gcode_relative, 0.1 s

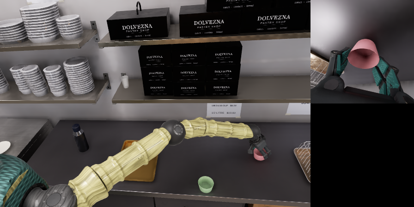R 737 -1083 67, 27 -41 -87, 83 56 0, 73. Camera -302 -681 1110, 82 17 -55, 14 -99 -9

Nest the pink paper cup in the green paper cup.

G91 G1 X-6.9 Y9.6 Z11.8 A0.0 B0.0 C0.0 S70.3
